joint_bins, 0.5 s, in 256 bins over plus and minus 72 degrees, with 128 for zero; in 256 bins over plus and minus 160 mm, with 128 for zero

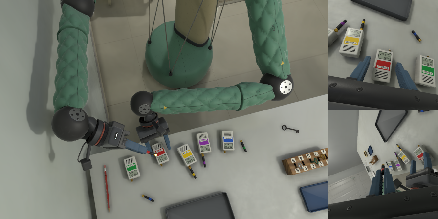R joints 68 -13 -53 55 93 -78 -152, 809 444 262, -34 75 -57, 27 -50 -82, 6. L joints 33 50 -43 110 14 -107 -84, 752 462 48, 31 61 -73, 89 -45 0, 60. Torso joints 647. Camera 845 560 923, -25 -21 -95, -65 76 0

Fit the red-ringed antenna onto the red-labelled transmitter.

128 128 128 128 128 128 128 0 126 127 127 125 127 132 129 138 128
